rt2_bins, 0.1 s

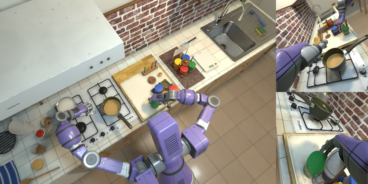R 441 -174 95, 0 0 -100, 71 71 0, 67, tips 15 6 125, 25 87 126, 6 88 125, -10 40 62. L 558 333 299, 0 -10 -100, -31 95 -9, 0, tips 65 -95 80, 23 -80 105, 5 -84 111, -13 -79 106. Base. Camera 114 193 1411, 34 -20 -92, -51 -86 1

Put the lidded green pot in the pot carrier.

0 130 124 143 128 128 128 117 128 128 128 128 128 128 128 128 128 128 128 127 128 128 128 128 128 128 255 128 128 128 128 128 128 128 128 128 128 128 128 128 128 128
